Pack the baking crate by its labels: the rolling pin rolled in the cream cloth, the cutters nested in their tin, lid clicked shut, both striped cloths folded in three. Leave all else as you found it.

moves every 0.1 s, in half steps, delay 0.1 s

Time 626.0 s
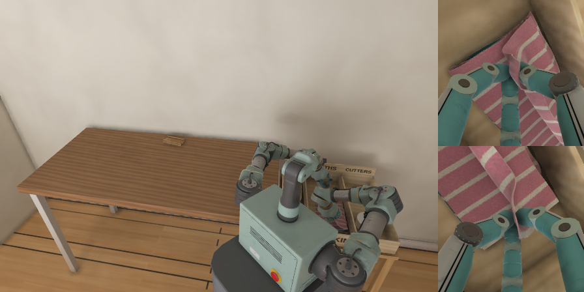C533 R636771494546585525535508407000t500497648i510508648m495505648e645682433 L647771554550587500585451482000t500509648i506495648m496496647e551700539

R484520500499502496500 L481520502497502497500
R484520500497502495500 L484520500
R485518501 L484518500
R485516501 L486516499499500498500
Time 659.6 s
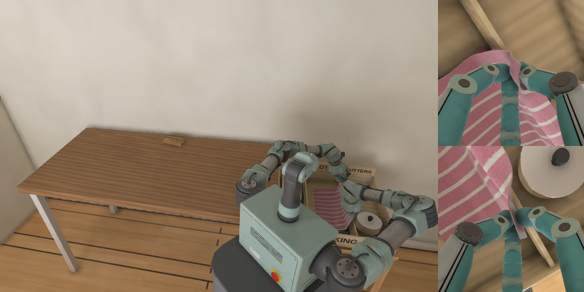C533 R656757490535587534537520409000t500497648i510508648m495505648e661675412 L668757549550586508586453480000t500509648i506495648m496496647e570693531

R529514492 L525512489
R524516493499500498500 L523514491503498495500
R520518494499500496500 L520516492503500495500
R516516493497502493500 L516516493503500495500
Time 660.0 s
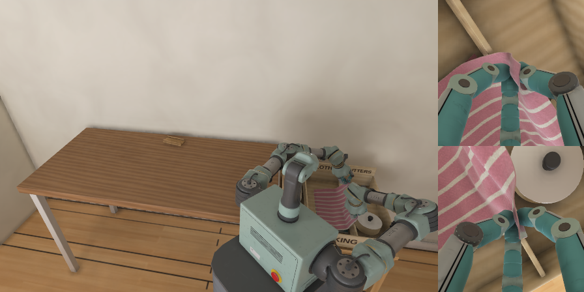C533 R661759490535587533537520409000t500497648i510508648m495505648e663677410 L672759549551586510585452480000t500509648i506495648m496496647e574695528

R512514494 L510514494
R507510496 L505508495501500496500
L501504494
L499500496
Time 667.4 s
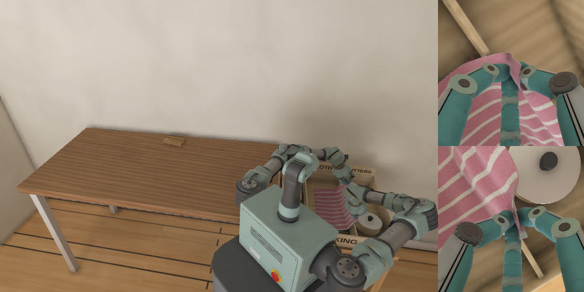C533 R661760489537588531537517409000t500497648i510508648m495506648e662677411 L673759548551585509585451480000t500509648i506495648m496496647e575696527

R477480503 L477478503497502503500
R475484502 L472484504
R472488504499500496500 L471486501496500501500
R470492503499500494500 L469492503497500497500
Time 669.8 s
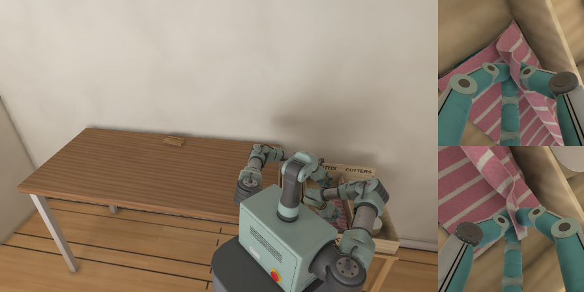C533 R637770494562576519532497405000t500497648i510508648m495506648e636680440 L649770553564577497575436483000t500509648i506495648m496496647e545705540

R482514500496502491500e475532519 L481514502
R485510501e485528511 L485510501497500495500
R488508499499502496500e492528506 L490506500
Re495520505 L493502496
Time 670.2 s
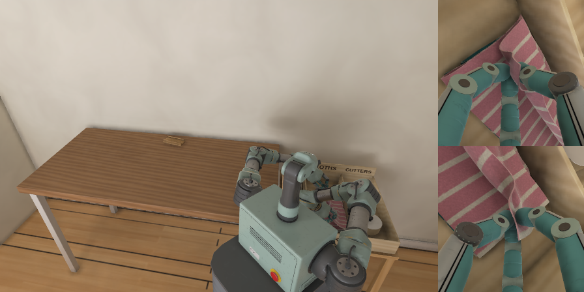C533 R634773495566574516531494405000t500497648i510508648m495506648e631684443 L646773554566575495573434484000t500509648i506495648m496496647e541708541

hold
hold
hold
hold
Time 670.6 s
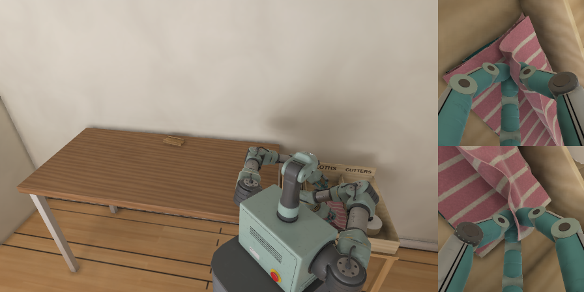C533 R634773495566573516530493405000t500497648i510508648m495506648e630686444 L645773554567574495573433484000t500509648i506495648m496496647e540709541

hold
hold
hold
L501496496
hold
hold
R500496498
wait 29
Rt500518489i480486486m520486485 Lt500482490i480513485m519513485
Rt500508493i488491491m510491490 Lt500491493i489508490m510507491
Rt500490498i502500497m494501497 Lt500506498i505499497m493498498
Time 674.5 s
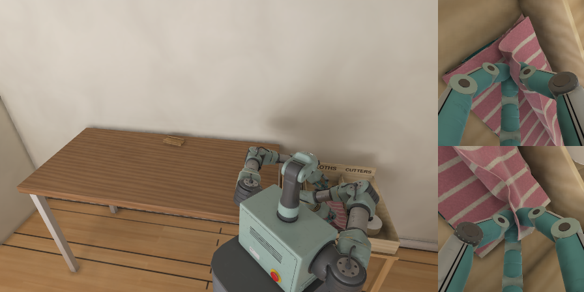C533 R634773495566573516530493405000t500496648i510508648m495506648e630685444 L646773554567574495573433484000t500509648i506495648m496496647e540709541

Rt500480499i512505499m483508499 Lt500516499i515493499m483492500
Rt500478500i513507500m482510500 Lt500516500i517491500m481491500
Rt500486500m487507501 Li513493501m486492501
Rt500496500i504503501 Lt500503501i506497501m494497501
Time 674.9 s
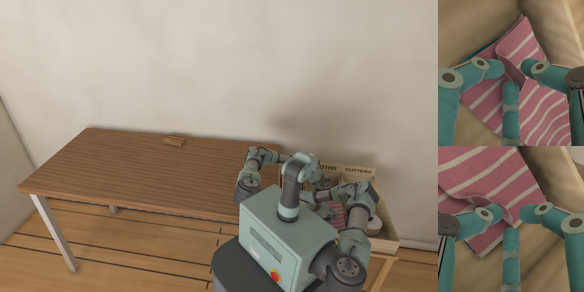C533 R634773495566573516530493405019t500482647i516509646m486508646e630685444 L646773554567574495573433484019t500520646i514492646m486492646e540709541

Rm499501501
hold
Li499500500m501500500
Li499500500
hold
L499496498
R494496499499500504500 L492494498501500504500
R488494499500498508500 L486492499502500509500
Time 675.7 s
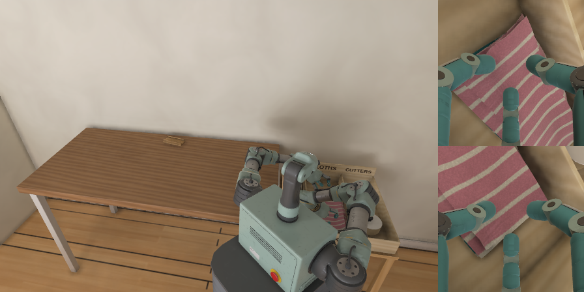C533 R634773495566573516530493405036t500474647i523513647m478513647e630685444 L646773554567574495573433484036t500526647i522487647m477487647e540709541

R479490501501498515500 L480488499503500513500
R475488500502498519500 L475486500505500515500
R473482502503498521500 L473480502506498520500
R472478504505496524500 L470476503505498522500
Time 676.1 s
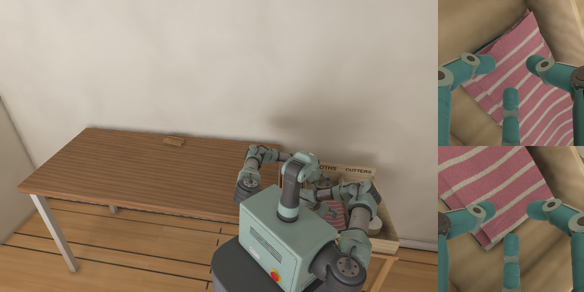C533 R631772495561577517532495405036t500474647i522513647m478513647e632685442 L643772554562578496577438483036t500526647i522487647m478487647e540706541

R473472502505496524500 L473470502505498522500
R475468502505496524500 L475466502505500522500
R484462500506496520500 L482462500504500517500
R490460500507496516500 L490458500503500515500
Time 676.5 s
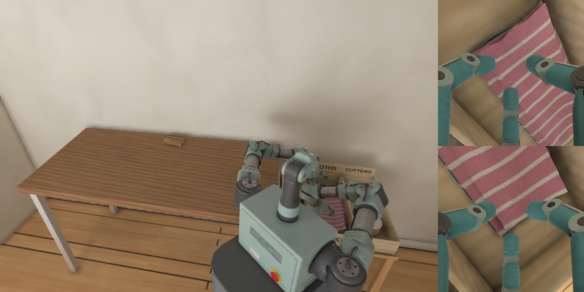C533 R626769496550585520534502406036t500474647i522513647m478513647e637683439 L638769555552585499584449483036t500526647i522487647m478487647e540699542

R497458497506498512500 L495456497504500511500
R499458496504498511500 L499456496502500511500
R499456496504498509500 L499454496502500511500
R499456498506498510500 L499456498502500509500
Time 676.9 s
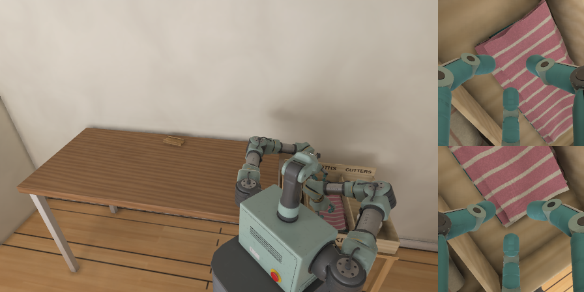C533 R625763496543588523535507407036t500474647i522513647m478513647e641679435 L636763555546589500587455482036t500526647i522487647m478487647e542694542

R499456498506498508500 L500456498503500507500
R501456496504498507500 L501456496503500505500
R503456497505498505500 L503456497501500504500
R503458495505498505500 L501456496501498504500
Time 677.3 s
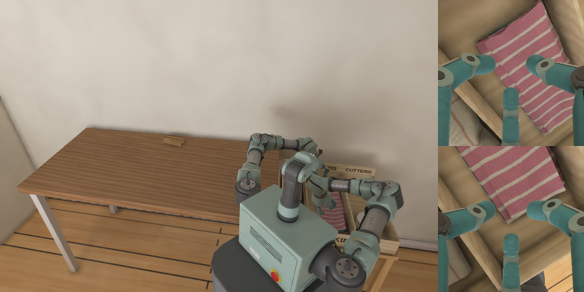C533 R625755496537589526536512407036t500474647i522513647m478513647e645675432 L636755555541591501590459481036t500526647i522487647m478487647e543689542

R505458495505498505500 L503456497
R503458495505498505500 L503456495501500502500
R505456497505500505500 L503456495501500502500
R503456497505498505500 L503456497
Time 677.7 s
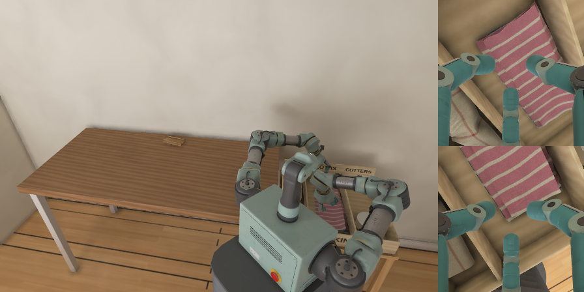C533 R625748496534589529536516408036t500474647i522513647m478513647e647671428 L637748555540592502590461482036t500526647i522487647m478487647e544685542

R503456497505498505500 L503456497501500502500
R503458495503498505500 L503456497
R503462497503500505500 L501460496501500502500
R503464497503500505500 L501464496
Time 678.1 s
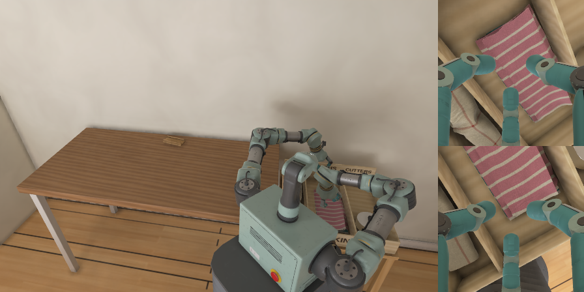C533 R626741496531590532537519409036t500474647i522513647m478513647e649668425 L638741555538592502591463481036t500526647i522487647m478487647e545681541

R503472497 L501472496
R501478496503498503500 L501478496
hold
L499492498
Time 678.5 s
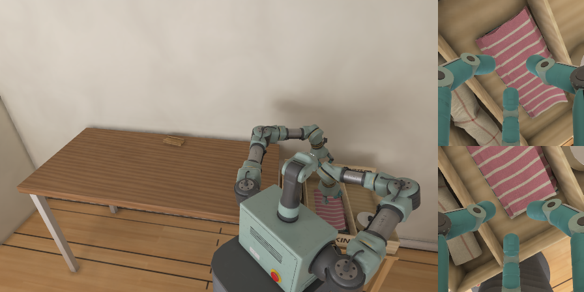C533 R626737496529590533536521409036t500474647i522513647m478513647e651665423 L638737555538593503591463481036t500526647i522487647m478487647e546678541

hold
hold
hold
R501490494t500496500i504502500m496502500 L496490493502500500500t500504500i504498500m497498500
R504482491t500487500i511506500m489506500 L492480490t500513500i511494500m489494500
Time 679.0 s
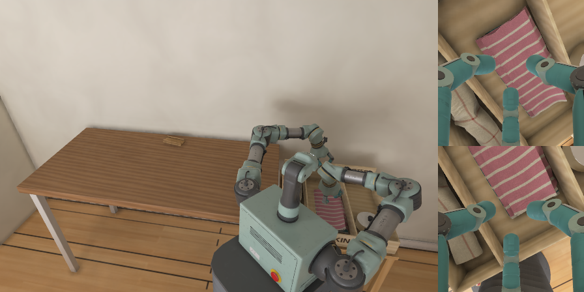C533 R626736496528590534537522410036t500474647i523513647m477513647e651665422 L638736555538593503591463482036t500526647i522487647m477487647e546678541

R506470485t500480500i518510500m482510500 L487470487t500520500i517490500m482490500
R506464483500500502500t500476500i522512500m478512500 L483462484502500499500t500524500i521488500m478488500
R507458481501500502500t500475499i523513499m477513499 L481460483504500499500t500525499i523487499m477487499
R508458481t500472499i523514499m476514499 L481460483t500525499i524486499m477486499
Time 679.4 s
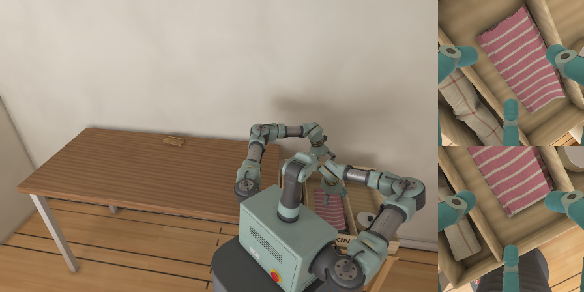C533 R627732494528590534537522410083t500450647i543525647m457525648e652663420 L636732553538592504591463481083t500550648i542476647m458476647e544675541

R508458481t500473499i524514499m476514499 L481460483t500526499i521488500m476486499
R508460481t500484500i516509500 L482460481502498499500t500517500i518490499m482490499
R508460481t500494501i509505500 L481458483i510494500
R508458481501500502500t500496500m497502500 L481458483504498499500t500504500
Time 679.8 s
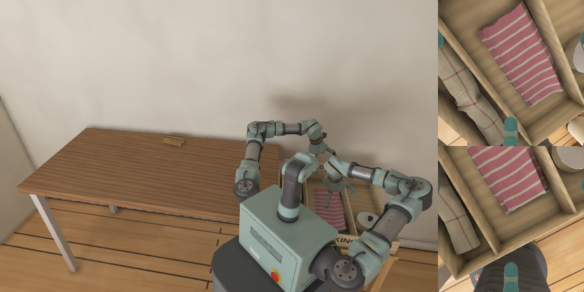C533 R629725491527590534537523410142t500420647i569540647m431540646e653659416 L633725551538592506591463481142t500579647i569460646m430460646e540672541

R508458481 L482458481t500504499
R509458479t500499499 L482458481t500501500
R509458479t500501500 L482460481502500499500
R507458481 L481460483e486478497
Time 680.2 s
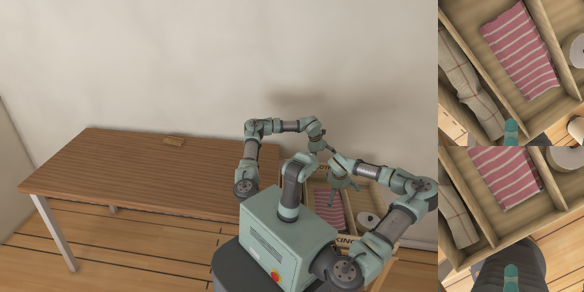C533 R630719489527590535537524410142t500417646i571541647m428541647e655655412 L630720549539592507591463481142t500583646i571459647m429459646e537668541

R508460481502500500500 L481460483504500499500
R507460481 L481458483
R509460479501500502500 L482458481
R509460478 L480460481502500499500
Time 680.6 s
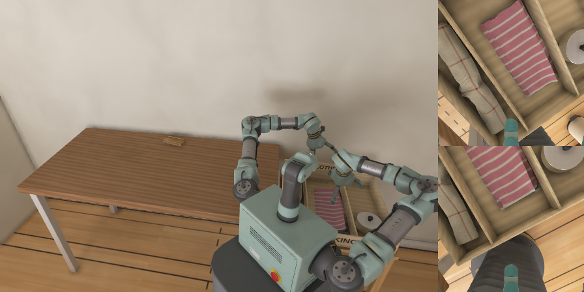C533 R632713486526590535537525410142t500418647i571541647m429541647e655651408 L627713546539591509591463480142t500582647i571459647m429459646e534664540

R511460478 L479462483504498499500
R512462476 L477462484
R512464476501498502500 L477462484
R512464474 L475462482502500500500
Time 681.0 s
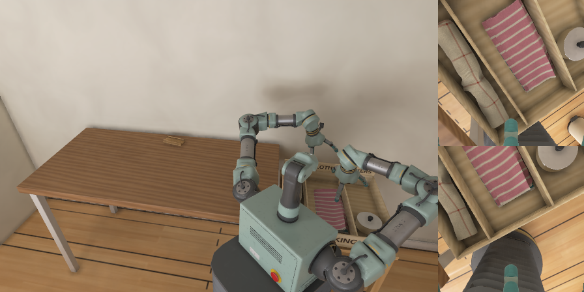C533 R634706483526590535536525410142t500418647i571541647m429541647e656647403 L623706544540591511591463480142t500582647i571459647m429459646e530661540

R512464474 L475462482504500501500
R512464474 L475462482
R510464474 L475462484504500501500
R510464474502500500500 L475462484
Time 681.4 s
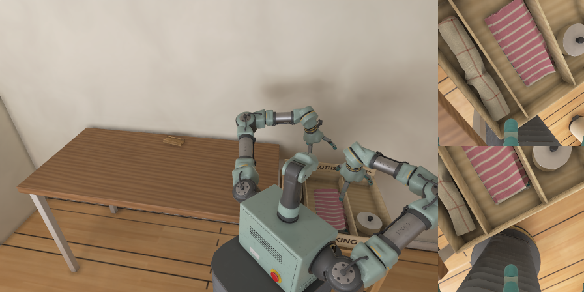C533 R636700479524590536537526411142t500418647i571541647m429541647e657645397 L619700541540591513591463480142t500582647i571459647m429459646e527658539

R510464474 L475462484504500499500
R513464472501500502500 L475462484
R515464473 L477462482
R515464473 L475462484502498500500
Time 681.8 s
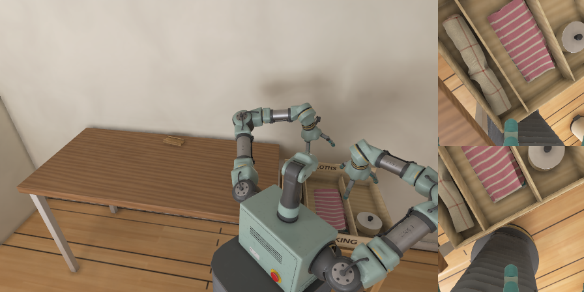C533 R638695475524590537537527411142t500418647i571541647m429541647e658642392 L616695539540590515591463479142t500582647i571459647m429459646e524656538

R512464474 L475462484504498501500
R512464474 L475462484
R510462474501500502500 L475464482504500499500
R512464476 L477464482
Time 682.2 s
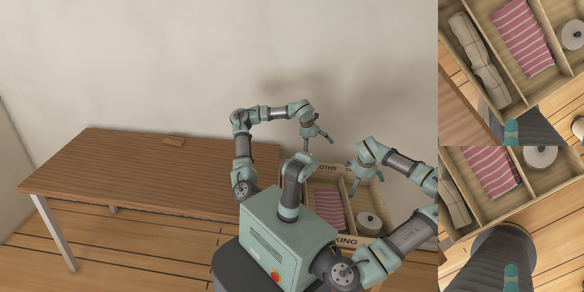C533 R641688471523590537537527411142t500418647i571541647m429541647e658640387 L611688537540590517591464479142t500582647i571459647m429459646e521653537

R509470479 L481470485
R508478483 L486476489502500500500
hold
hold
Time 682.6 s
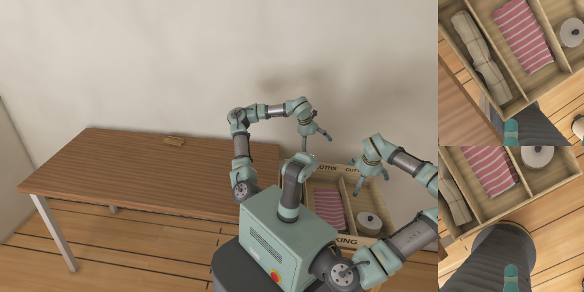C533 R642684468522590538537528411142t500418647i571541647m429541647e658638382 L608684535540590518591463478142t500582647i571459647m429459646e518651536

hold
hold
hold
hold
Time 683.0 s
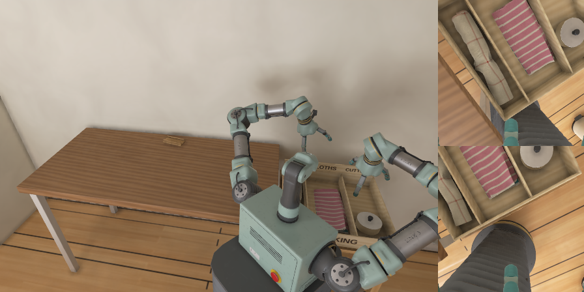C533 R642684468522590537536528411142t500418647i571541647m429541647e658638382 L608684535540590518591464478142t500582647i571459647m429459646e518650536

hold
hold
hold
hold
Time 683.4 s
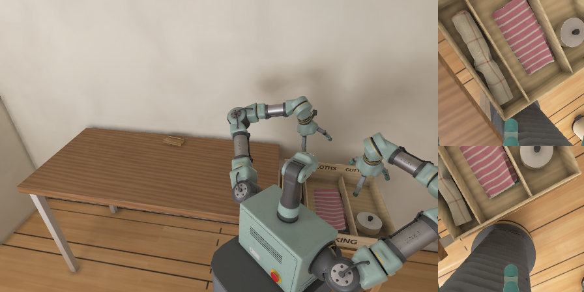C533 R642684468522590537536528411142t500418647i571541647m429541647e658638382 L608684535540590518591464478142t500582647i571459647m429459646e518650536

hold
hold
hold
hold
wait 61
done
